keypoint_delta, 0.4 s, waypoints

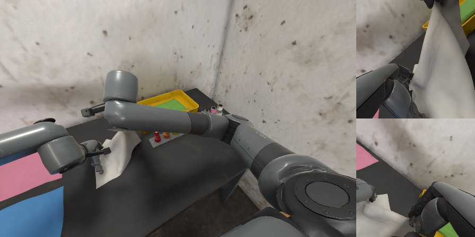R -203 361 371, -2 100 1, -50 -2 86, 0, tips 15 35 122, 23 45 123, 6 46 124, -13 48 121. L -309 492 292, 1 100 1, 43 0 -90, 80, tips 17 2 124, 28 -94 125, 6 -95 124, -17 -95 121. Base. Camera 1311, 0 68 74, 100 0 0

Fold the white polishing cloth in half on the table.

R500500500t505528488i499483491m500491495r500500500 L500503500502500496498500504t500500500i500500500m500500500r500500500 B500500500
